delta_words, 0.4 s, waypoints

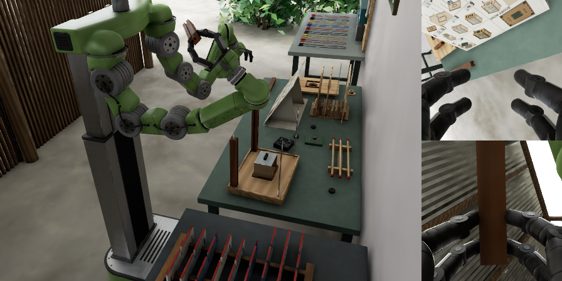R -57 334 1104, -72 -65 25, -69 70 -17, 21, tips 18 -17 145, 18 20 145, -18 18 145, -18 -18 145. L 158 732 1922, 42 82 39, -60 57 -56, 46, tips 19 31 147, 18 -31 147, -18 -31 147, -18 31 147. Base. Camera 1085, -2 54 84, 100 4 0

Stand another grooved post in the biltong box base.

R right 62 down 10 away 83 tipnear 22 cw 15 tipleft 9 close 15t500529485i500456471m500461479r500542472 L right 0 tipaway 0 open 1t500500500i500499500m500500500r500500500 B500500500
